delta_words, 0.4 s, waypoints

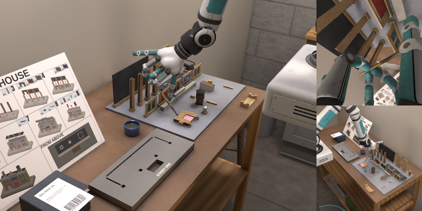R -12 557 1167, -68 72 14, -37 -17 -91, 3, tips 0 -8 132, 100 -32 140, 6 8 133, -6 8 133, -100 -33 140. Base. Camera 690, 2 49 87, 100 -4 0

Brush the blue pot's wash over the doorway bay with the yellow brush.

R right 14 down 2 near 4 tipaway 0 close 3t500507495i500500500m494493493r503495497l500500500 B500500500
